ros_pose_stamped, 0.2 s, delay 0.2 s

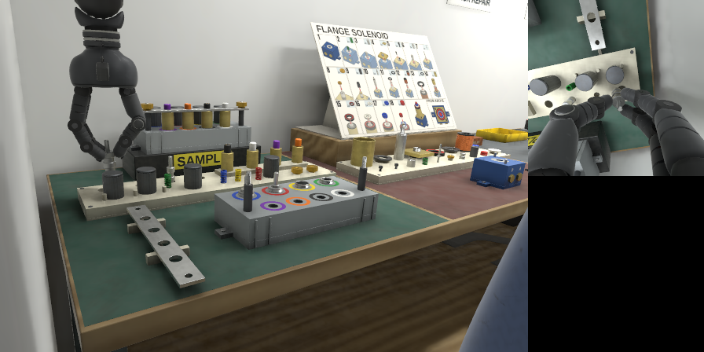R 798 264 106, 1 0 -100, 26 97 0, 11, tips 0 -16 176, 15 17 178, -15 17 178. Base. Camera 55 386 268, 81 -51 -28, -52 -85 4
pose: {position: {x: 0.7977, y: 0.2639, z: 0.1063}, orientation: {x: 0.129, y: 0.992, z: 0.000, w: 0.005}}
gripper: {position: 0.0111}
thumb: {thumb_x: 0.0000, thumb_y: -0.0164, thumb_z: 0.1765}
index: {index_x: 0.0152, index_y: 0.0169, index_z: 0.1783}
middle: {middle_x: -0.0152, middle_y: 0.0174, middle_z: 0.1780}
base: {forward: 0.0000, left: 0.0000, turn_left: 0.000}

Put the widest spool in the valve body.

pose: {position: {x: 0.7427, y: 0.1801, z: 0.1408}, orientation: {x: 0.112, y: 0.994, z: 0.007, w: 0.002}}
gripper: {position: 0.0000}
thumb: {thumb_x: 0.0000, thumb_y: -0.0076, thumb_z: 0.1730}
index: {index_x: 0.0152, index_y: 0.0084, index_z: 0.1755}
middle: {middle_x: -0.0152, middle_y: 0.0108, middle_z: 0.1755}
base: {forward: 0.0000, left: 0.0001, turn_left: 0.001}
